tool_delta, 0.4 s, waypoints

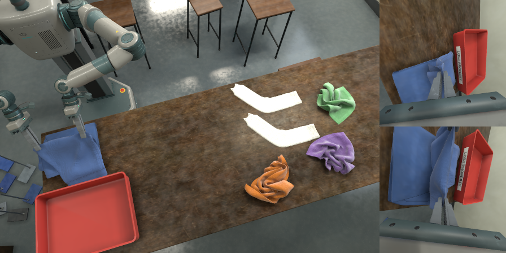R -772 1090 384, 25 79 -56, 21 -61 -77, 7. L -561 1090 445, 8 79 -61, 22 -61 -76, 7. Base. Camera 1238, -4 91 40, 100 4 0

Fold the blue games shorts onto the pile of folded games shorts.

R499475504495500499497 L500476503495501501498 B500500500
